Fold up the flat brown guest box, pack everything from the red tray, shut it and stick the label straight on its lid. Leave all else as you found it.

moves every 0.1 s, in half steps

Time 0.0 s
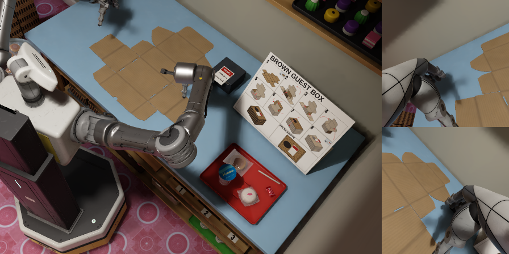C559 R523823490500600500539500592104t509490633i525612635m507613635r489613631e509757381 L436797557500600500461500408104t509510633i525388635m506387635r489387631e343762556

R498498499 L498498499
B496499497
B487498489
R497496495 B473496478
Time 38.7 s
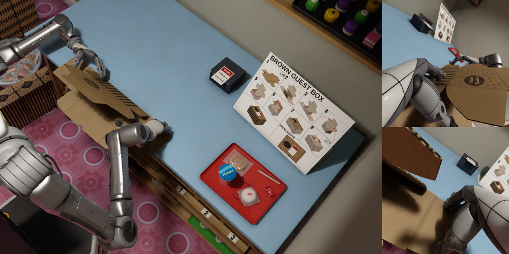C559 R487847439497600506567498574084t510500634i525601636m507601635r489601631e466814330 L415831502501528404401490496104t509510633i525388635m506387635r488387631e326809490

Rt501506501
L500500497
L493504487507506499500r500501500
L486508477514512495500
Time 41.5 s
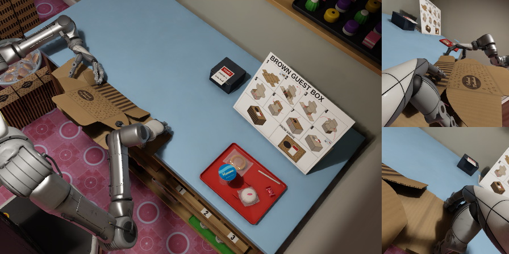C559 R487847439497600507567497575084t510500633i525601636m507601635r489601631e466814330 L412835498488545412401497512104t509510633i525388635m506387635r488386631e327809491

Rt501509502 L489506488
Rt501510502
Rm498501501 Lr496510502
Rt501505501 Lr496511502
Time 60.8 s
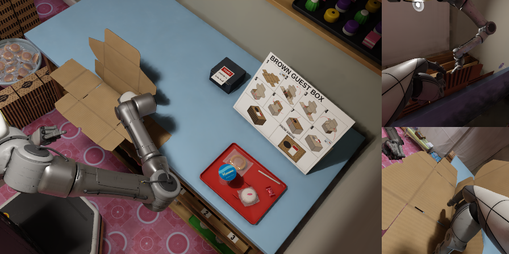C559 R464839463510599513429498571073t509490633i516612634m506547580r489543571e498781355 L393874452596509527487598512000t527415602i531381631m505457571r490459564e306828405

R522536526 L560492526e528510529
R515536519 L573492530e529512542
R504528504 L562494527e527510538
R497522497 L532496514e516504520
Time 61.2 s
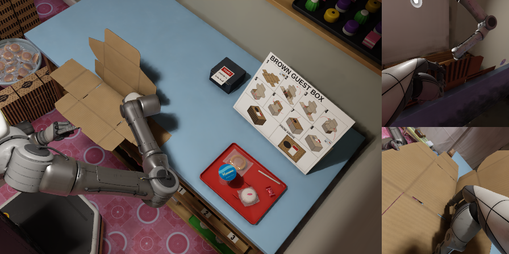C559 R468847466510599513429498571073t509490633i516612634m506547580r489543571e496783359 L407873458596509527488598512000t527415602i531381631m505456570r490459564e312831412

R494516497
R496508498
R497508497500500500500i500501500 L497494500499500501500
L499476499496500501500
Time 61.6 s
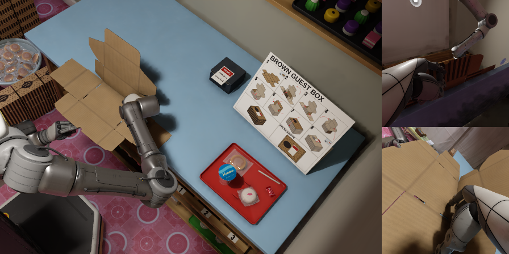C559 R467848466511598514429498570074t509488632i516611634m506547580r489543571e496784359 L408873458596509527487598512000t527415602i531381631m505456570r490459564e312831412

Rt500502501 L496462496493502504500
L496462493488504508500
Rt500503501 L495470491484506509500
Ri501502499 L493472493481506509500
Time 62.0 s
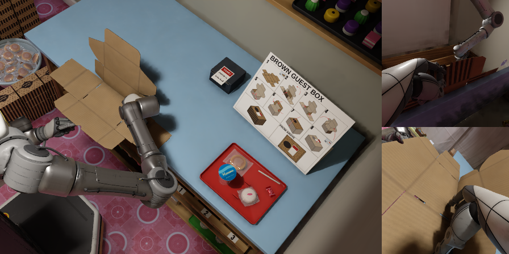C559 R467848466511598514429498570074t509489633i516611634m506547580r489543571e496784359 L408866457596517523482598504000t527415602i531382631m505456570r490459564e305828406

L493470496483506514500i500499500e449486490
L493458501485506522500e426480501
Ri502503499 L494450506489506527500i499497499
Rt501504501 L495454510494504525500
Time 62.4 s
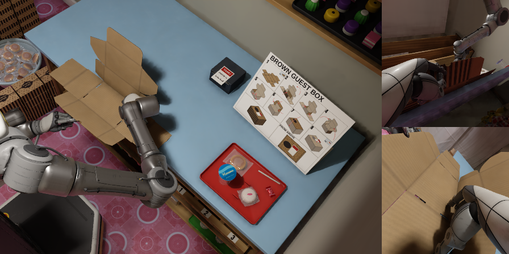C559 R467848466511598514429498570074t509488632i516610635m506547580r489543571e496784359 L406859457593534516467594494000t527415602i531384632m505456570r490459564e291824405

Ri502504499 L498462510495502521500i499496498
L500466511497502520500e451486538
Rt501505501i502504499 L500468511497502520500i500495498
L502470514498500518500
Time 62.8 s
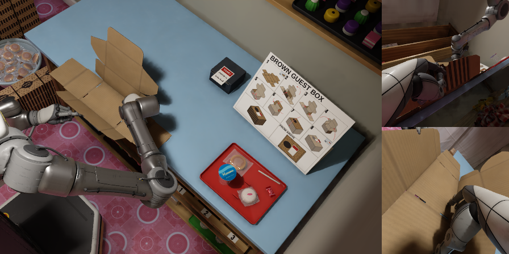C559 R468848466512598514429499571074t509489633i516613634m506547580r489543571e496784359 L406852459586549513452587492000t527415602i530383632m505456570r490459564e278821415

Rt501505501 L505470514498500518500
L507470516497500520500i500495498
L508470517495500518500
Ri501500500 L513472529497500517500
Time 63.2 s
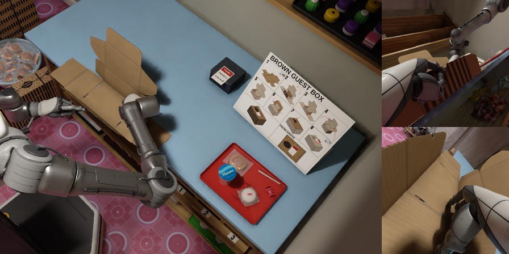C559 R468848466512598513429499571075t509489632i517614634m506547580r489543571e496784359 L408847462579561512440579490000t527415602i531381631m505456570r490459564e269813447

L520476539497500520500i500497499
L524482543498498521500
Ri501499500 L526488542497500523500
L527496540497500523500
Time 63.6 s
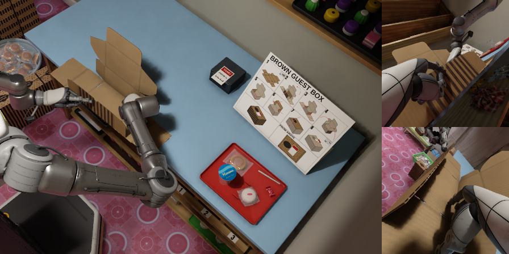C559 R467848466512598513429499571075t509489632i516614633m506547580r489543571e496784359 L412843471569572511429570488000t527415602i532379630m505456570r490459564e278799484

Ri501499501 L526502539497500523500i499500500
L523508533498500521500i499501501e567444588
Ri501498501 L519510529498502521500i499502501e566444578
L515512522497500520500e560450564
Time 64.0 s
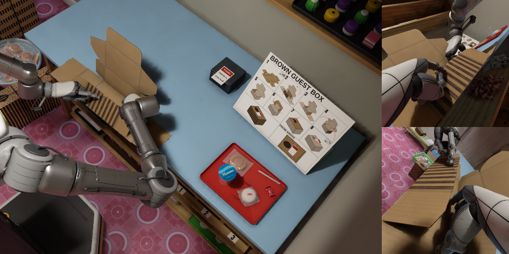C559 R467848466512598513429499571075t509489632i516614634m506547580r489543571e496784359 L417845478557581509420558488000t527415602i532378630m505456570r490459564e291788502

Ri501498501 L512510516497500517500i499503501e554456551
L508510512497500514500e548460542
Ri501497501 L505510509498500513500i498503501e543466534
hold
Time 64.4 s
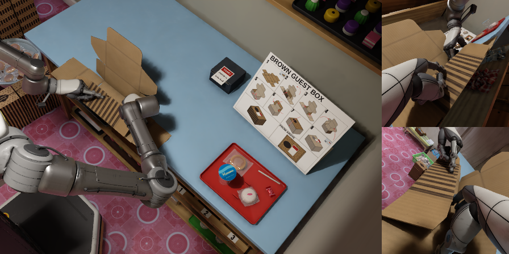C559 R467848466512598513429499571075t509489632i516613634m506547580r489543571e496784359 L418847481550586508415550487000t527415602i532378630m505456570r490459564e299780510

Li497506502
hold
Ri502497501 L503504500i497507503
hold
Li497508503
Li497509503
Ri502496501 Li497510504
Ri502495501
